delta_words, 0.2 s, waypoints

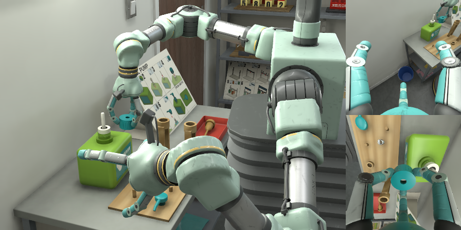R -155 593 1346, -7 100 0, -71 -5 71, 46, tips 0 -31 146, 27 15 146, -28 16 146. L -105 441 761, -60 42 68, 61 -31 73, 142, tips 0 82 147, 71 -41 147, -71 -41 147. Base. Camera 813, -1 40 92, 100 1 0

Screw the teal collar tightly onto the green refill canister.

R left 38 up 52 away 9 tipaway 1 ccw 8 tipright 2 close 15t500511497i488492496m511494496 L right 0
